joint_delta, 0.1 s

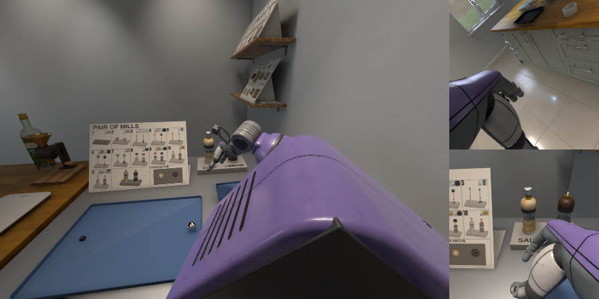R joints -29 50 78 120 54 -72 79, 319 -600 1053, 56 12 -82, 20 -98 -1, 22, tips 15 21 124, 16 73 125, 6 43 74, -10 40 66. L joints 13 66 65 113 81 -108 1, 328 498 1136, 0 0 -100, -100 0 0, 96, tips 15 12 123, 21 -106 124, 4 -106 125, -13 -107 122. Torso joints 436. Base. Head -73 24. Camera 111 -89 1354, 26 -88 -40, -96 -29 0

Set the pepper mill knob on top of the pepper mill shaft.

R485453504521579555390499t500500500i500499500m500500499r500500500 B500500500
